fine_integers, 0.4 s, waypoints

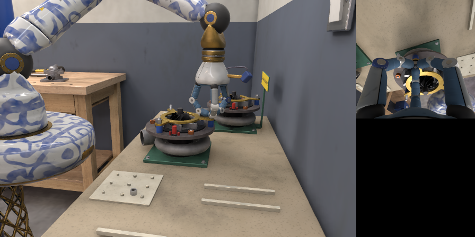R 540 142 113, 0 1 -100, -74 -68 0, 8, tips 0 -13 132, 11 6 132, -10 6 133. Base. Camera 580 -574 317, -17 94 -28, 98 18 1
53975,14211,11338,-28711,12636,92,839,0,-1272,13190,1069,564,13181,-1016,596,13269,0,0,0

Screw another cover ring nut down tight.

54041,14134,11299,-30379,7898,90,1288,0,-1552,13208,1332,699,13216,-1137,702,13280,10,-9,1
